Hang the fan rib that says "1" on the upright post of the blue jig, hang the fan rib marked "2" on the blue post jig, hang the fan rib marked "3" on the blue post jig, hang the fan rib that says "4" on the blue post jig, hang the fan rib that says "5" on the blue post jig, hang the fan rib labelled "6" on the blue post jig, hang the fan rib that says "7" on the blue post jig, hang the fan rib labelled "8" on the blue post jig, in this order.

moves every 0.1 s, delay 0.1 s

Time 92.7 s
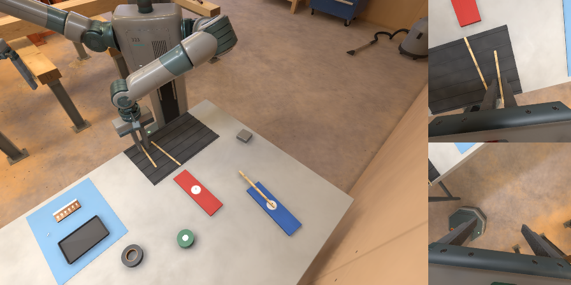C551 R320636421500600500400500491128e277576494 L432684391500600500421500439015e504588426

hold
L501509502
L500518502
L500520502
L500516501
L501510501
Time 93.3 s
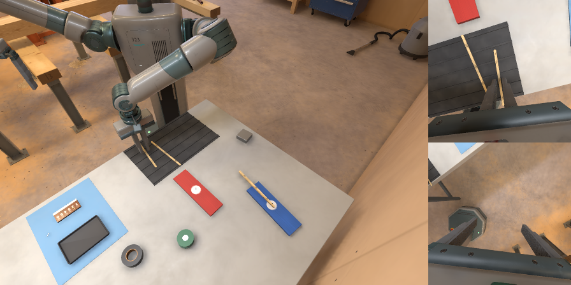C551 R320636421500600500400500491128e277576494 L432689391500600500421500439015e504591425

L501506502
L501503501
hold
hold
L501500501500500500497
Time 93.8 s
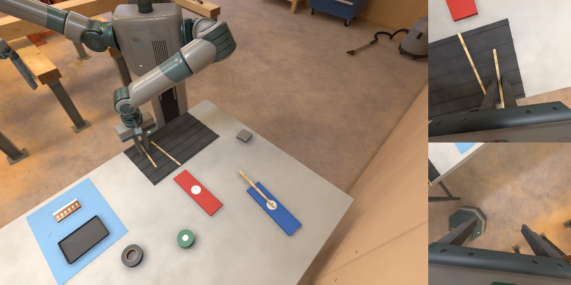C551 R320636421500600500400500491128e277576494 L432691391500600500421500439015e504592425

hold
L501500501500500500497
hold
L501500501500500500497
hold
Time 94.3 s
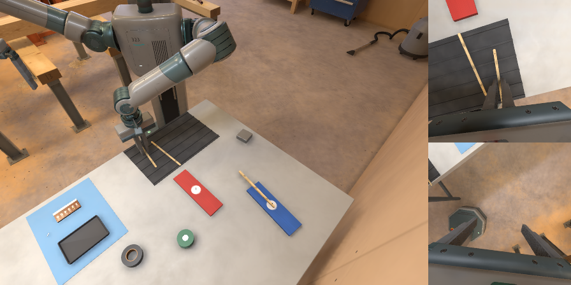C551 R320636421500600500400500491128e277576494 L432691391500600500421500439006e504592425

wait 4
L501495501
L502489501
L505480499
L511473497
L523471492
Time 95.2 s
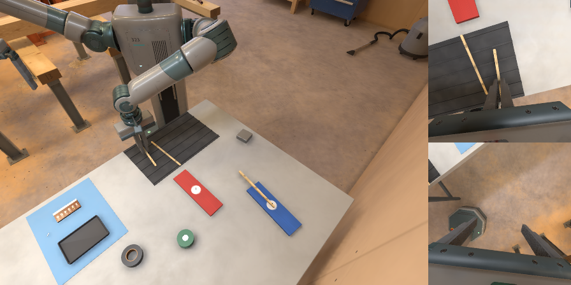C551 R320636421500600500400500491128e277576494 L432688391500600500421500439006e504591425

L535472487
L548478482
L557485479
L562491477
L564495476
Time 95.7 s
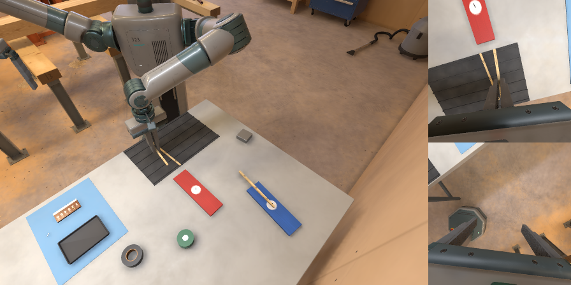C551 R320636421500600500400500491128e277576494 L448679385500600500421500439006e515588429

L565498475
L566499475500500500500
L566500475e532511510
L566500475e529512509
L566499475500500500500e525511508
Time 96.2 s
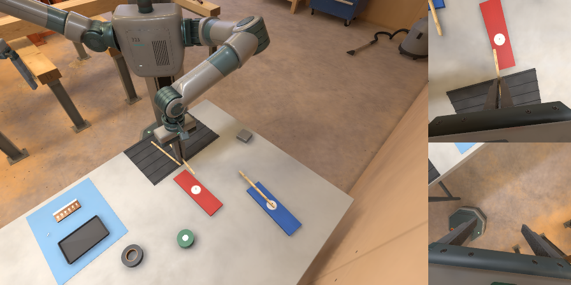C551 R320636421500600500400500491128e277576494 L473679375499600500421500439006e531592433

L565499475
L566499475
L566500475500500500500
L566500475
L565500475
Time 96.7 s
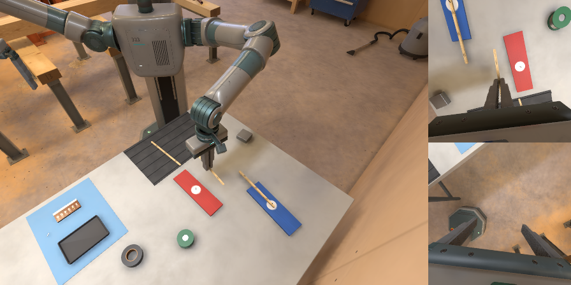C551 R320636421500600500400500491128e277576494 L498679364499600501421500439006e541597437

L565499475
L565500476
L561502477
L556505479500499500500
L547508483
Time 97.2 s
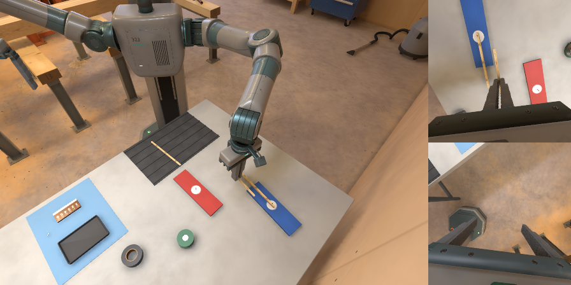C551 R320636421500600500400500491128e277576494 L523679355498600501421500439006e544603437

L538510486
L527511490
L518511494
L510509497
L505506499
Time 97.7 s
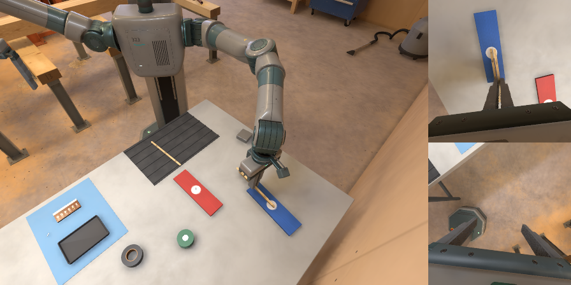C551 R320636421500600500400500491128e277576494 L536683350498600502421500438006e542610434

hold
L501501501
hold
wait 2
L503501504
L505502506
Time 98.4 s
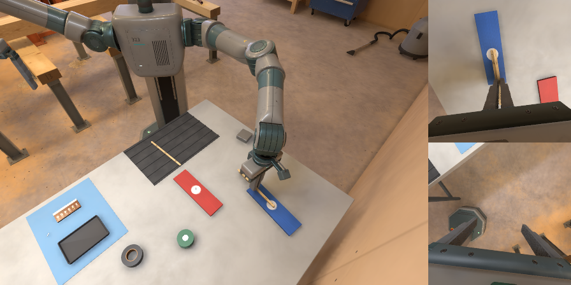C551 R320636421500600500400500491128e277576494 L537685349499600501421500438006e542611434

L506503506
L505503505
L503503503
L502503502
L501503502
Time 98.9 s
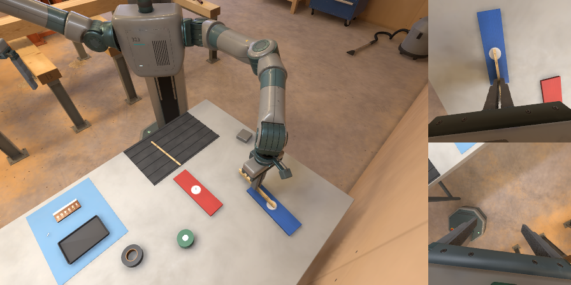C551 R320636421500600500400500491128e277576494 L538686351499600501421500438006e544611435

L501502502
L500501503
hold
L499500501
hold
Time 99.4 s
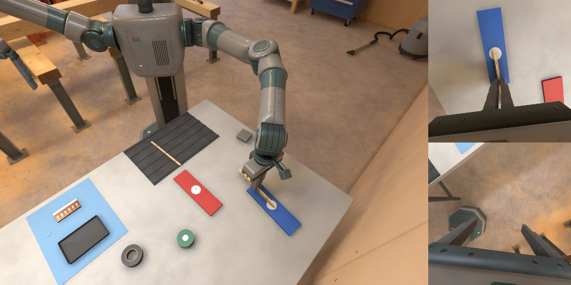C551 R320636421500600500400500491128e277576494 L538687351499600501421500438006e545611435

L500500500
L501499500
hold
L501500501
hold
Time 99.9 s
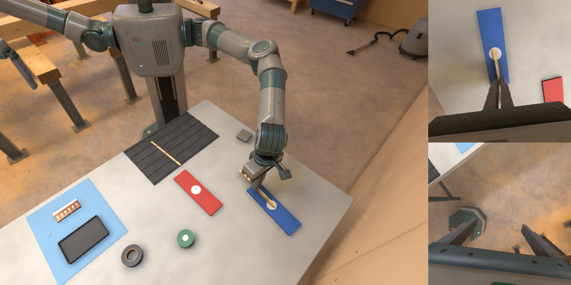C551 R320636421500600500400500491128e277576494 L538687351499600501421500438006e545612435

hold
hold
L500499502
hold
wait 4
L501499501500500500509
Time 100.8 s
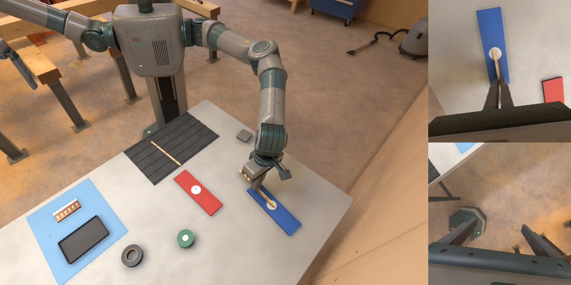C551 R320636421500600500400500491128e277576494 L538688351499600501421500438006e545612435

hold
hold
hold
L500500502
hold
hold
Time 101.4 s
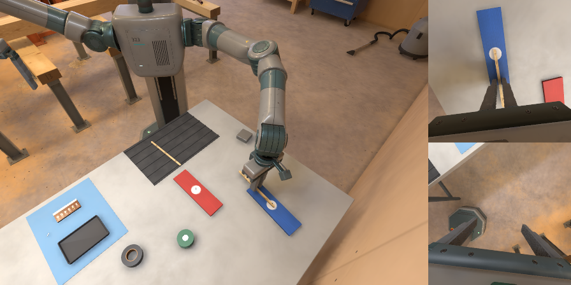C551 R320636421500600500400500491128e277576494 L539688351499600502421500438015e545612435

hold
L500494501
L499488502500501500500
L494482504500506500500
L487479508500513500500e499485504
L478480512500521500500
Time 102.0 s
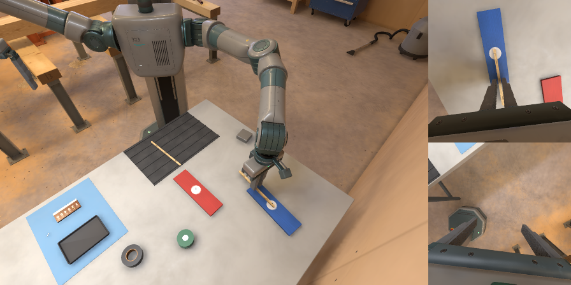C551 R320636421500600500400500491128e277576494 L538685351499600502420500440015e545610435

L470484516500529500500
L464488519500535500500
L460492521500539500500
L457494522500541500500
L456497523500541501500
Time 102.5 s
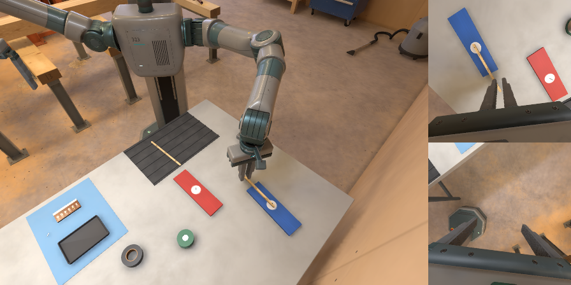C551 R320636421500600500400500491128e277576494 L527679356500600501404500473015e547604438

L456498523500542501500
L456499523500542501500
L456499523500542501500e496495499
L456499523500542501500
L456499523500542501500
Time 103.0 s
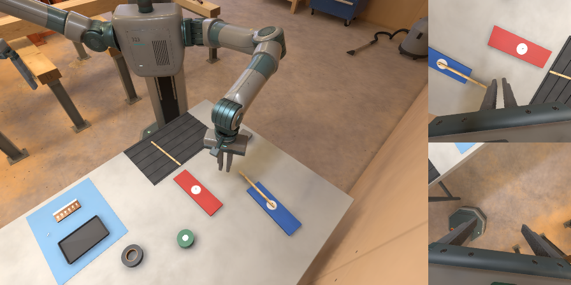C551 R320636421500600500400500491128e277576494 L509679365501600501404500530015e548602440

L456499523500542501500
L456499523500542500500
L456499523500542500500
L455499523500542500500
L455499523500542501500
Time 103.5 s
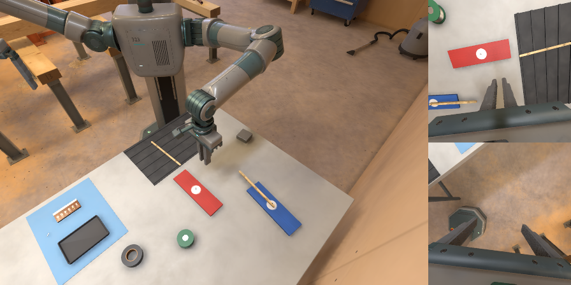C551 R320636421500600500400500491128e277576494 L492679373501600500436501577015e545601438

L456500523501542501500e484500490
L456500523501542501500
L456499522501542501500
L456499522500542501500
L456500523500542501500
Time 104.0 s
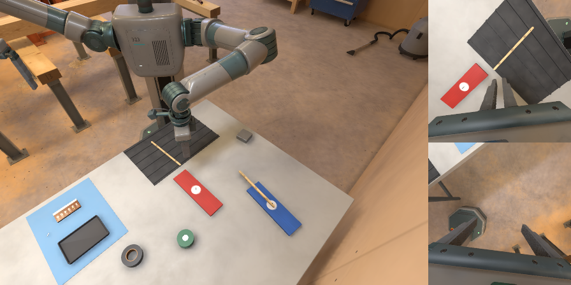C551 R320636421500600500400500491128e277576494 L474679381501600500488500599015e539601435

L457501523500542501500
L459503522500540501500e476503487
L462505520500537500500
L467506517500531500500
L473508514500526500500
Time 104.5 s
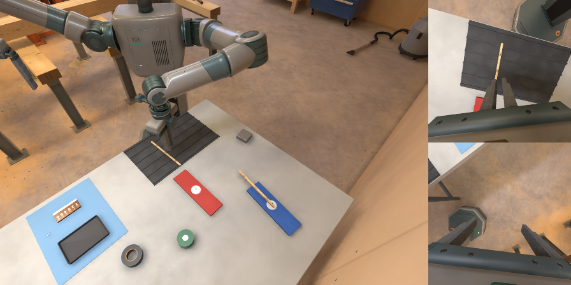C551 R320636421500600500400500491128e277576494 L457680389500600499543500590015e531601430

L481509511501519501500
L487510508501513501500
L493509505500508501500
L496507503
hold
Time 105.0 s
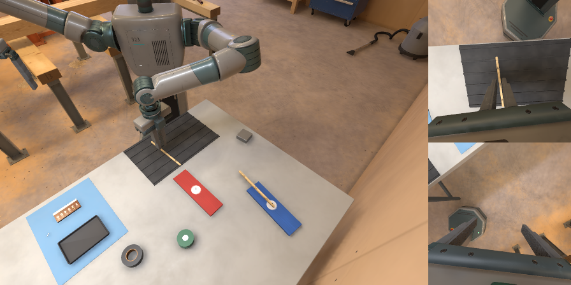C551 R320636421500600500400500491128e277576494 L449683393500600500565500576015e526604427

L500501502
L501500502500500500500
hold
L501499501
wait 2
L501509501
L502518501
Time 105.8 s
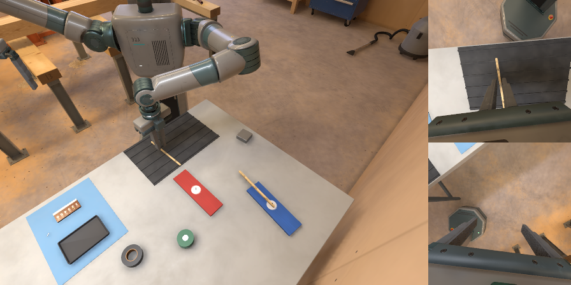C551 R320636421500600500400500491128e277576494 L448685394500600500566500575015e526605427

L502520501
L502516500
L501510500
L501506501
hold
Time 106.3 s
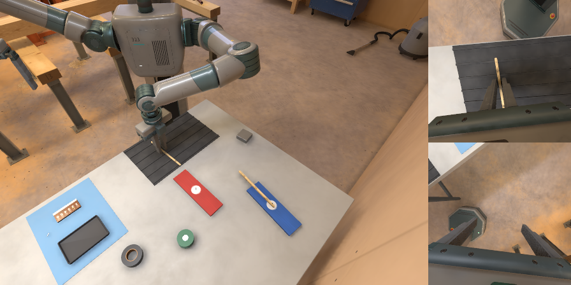C551 R320636421500600500400500491128e277576494 L449691393500600500566500575015e526608426

hold
hold
L501500501500500500497
hold
L501500501500500500497
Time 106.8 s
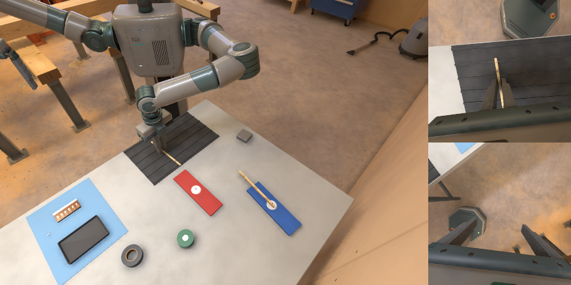C551 R320636421500600500400500491128e277576494 L449691393500600500566500575012e526609426

hold
L501500501500500500497
hold
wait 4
L501494501
L502488501500499500500
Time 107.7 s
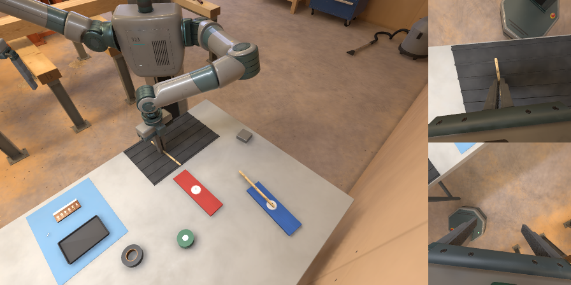C551 R320636421500600500400500491128e277576494 L449691393500600500566500575006e526609426

L505478498500495500500
L511472495500490500500
L520471490500481500500e510482509
L530475486500473500500
L538480482500466499500
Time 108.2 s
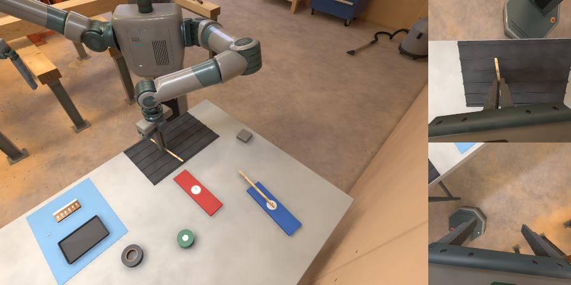C551 R320636421500600500400500491128e277576494 L451684392500600500559500581006e528605427

L543486478499462499500
L545491477499459499500
L547495476499458499500
L547498477500458499500
L547498477500458499500e514497509
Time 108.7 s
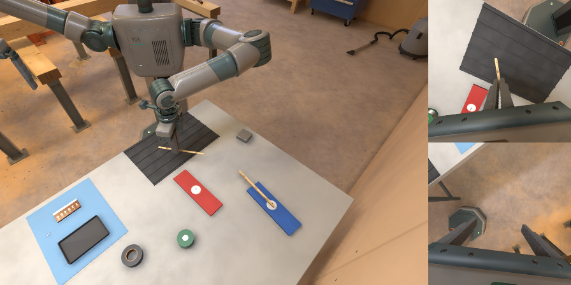C551 R320636421500600500400500491128e277576494 L465679385501600500518500598006e536601432

L547499477500457499500
L547499476500457499500
L547499476500457499500
L547499476500458499500
L548499477500458499500
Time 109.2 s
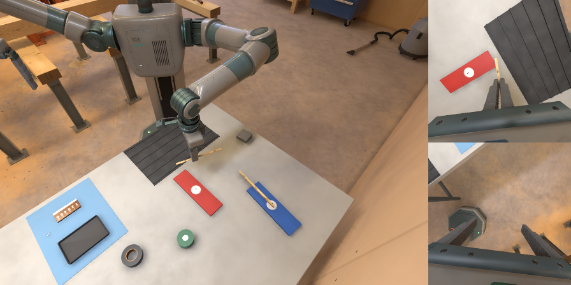C551 R320636421500600500400500491128e277576494 L483679375501600501461499592006e541601436

L547499477500458499500
L546499477500458499500
L546499477500457498500
L547499477500457498500
L547499477500457499500e496504496
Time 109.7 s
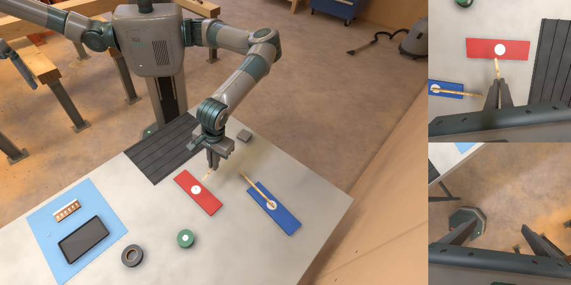C551 R320636421500600500400500491128e277577494 L503679365501600503414499551006e544603437

L546499476500458499500
L546500476500458499500
L546500476500458499500
L546501477500458500500
L543502478500460500500
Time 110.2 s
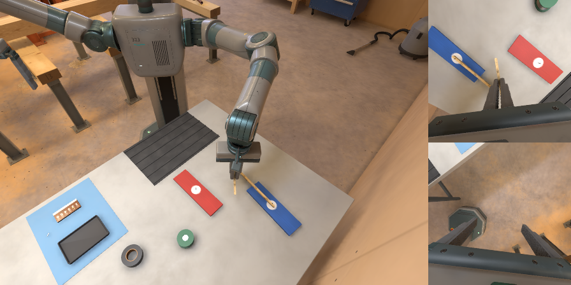C551 R320636421500600500400500491128e277576494 L521679355500600505400500495006e542605435

L539504480500464500500
L534507483500469499500
L528508487500474499500
L521510491500481499500
L515511494500487499500
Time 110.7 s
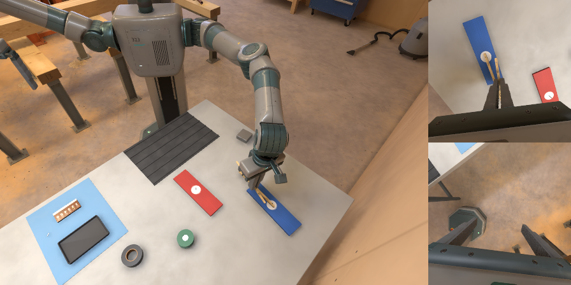C551 R320636421500600500400500491128e277577494 L536681347497600505414500449006e535612429

L509510497499492499500
L505507499
hold
hold
L501500502500500500500
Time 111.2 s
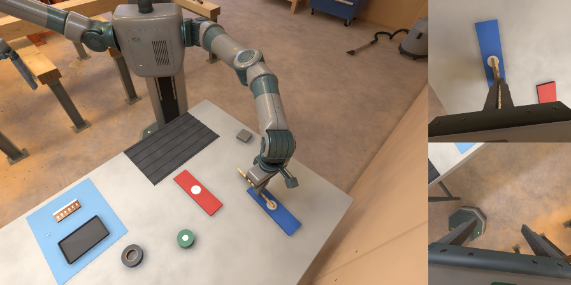C551 R320636421500600500400500491128e277577494 L540684345497600504421500439006e532616427

hold
hold
hold
L500499502
hold
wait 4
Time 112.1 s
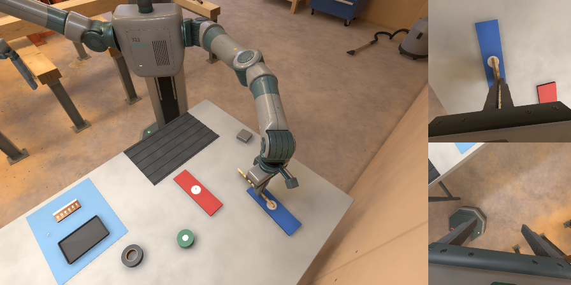C551 R320636421500600500400500491128e277577494 L540685345497600504421500439006e532616427

L500499503
hold
hold
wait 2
L503501504
L506503507
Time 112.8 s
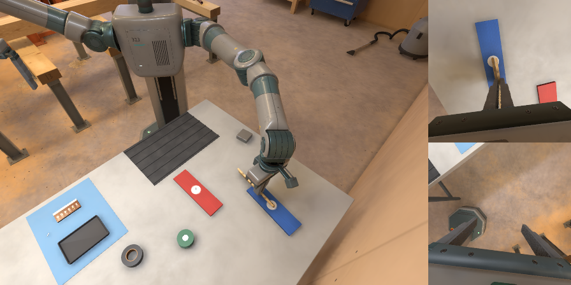C551 R320636421500600500400500491128e277577494 L540685345497600504421500439006e533616427

L507504507
L506504506
L503503504
L502503503
hold
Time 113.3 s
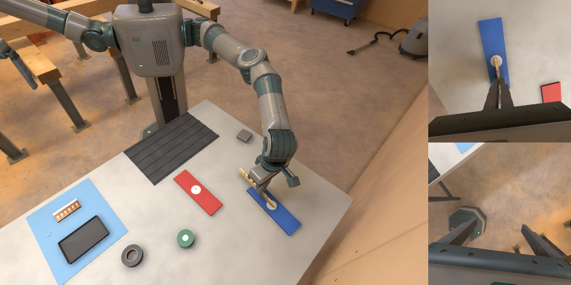C551 R320636421500600500400500491128e277577494 L542686347497600504421500439006e536616429

L501502503
hold
L500502503
L499501502
L499501501
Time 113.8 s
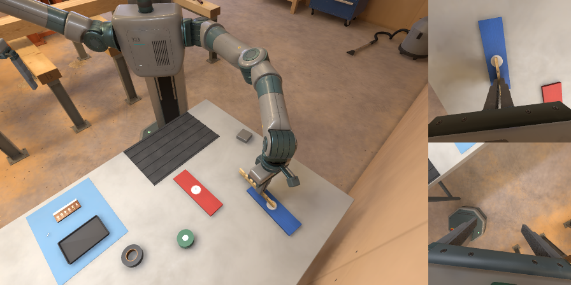C551 R320636421500600500400500491128e277577494 L542687347497600504421500439006e537616429

hold
L501501501
hold
L501501502
L500500503
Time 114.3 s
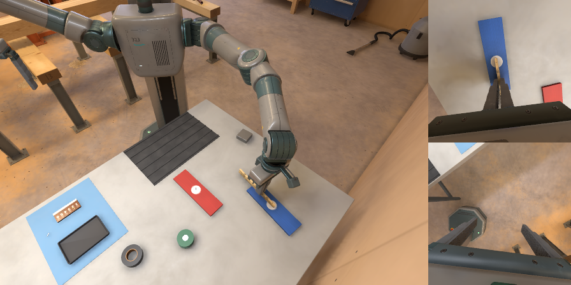C551 R320636421500600500400500491128e277576494 L542687346497600504421500439006e536616429

hold
hold
hold
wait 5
L500499502500500501509
hold
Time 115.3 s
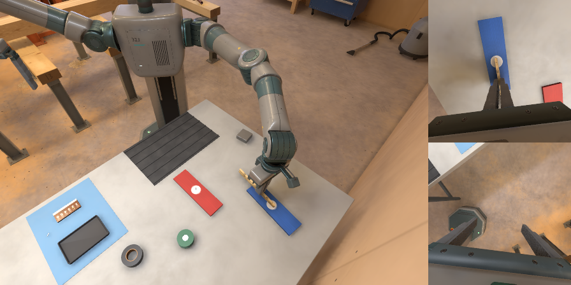C551 R320636421500600500400500491128e277577494 L542687347497600504421500439006e536616429

hold
L500499502500500500500
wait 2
L500494501
L500489502
L500479504
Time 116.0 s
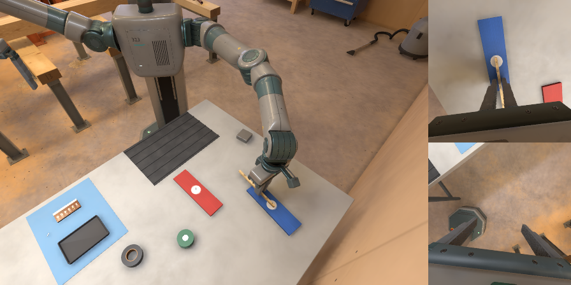C551 R320636421500600500400500491128e277577494 L542687347496600504421500439015e536616429

L499471507
L497463515
L493457524
L491454534e530461528
L489454540
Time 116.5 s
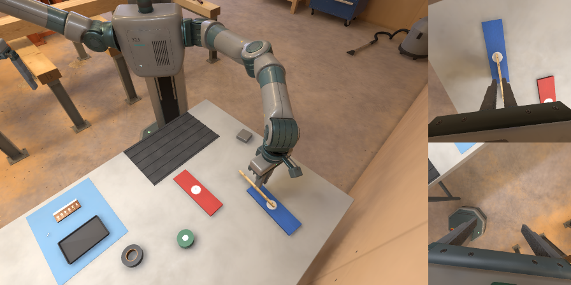C551 R320636421500600500400500491128e277577494 L541676350497600504421500439015e540609433

L488457543
L488463541
L490471534
L493479526
L496487517
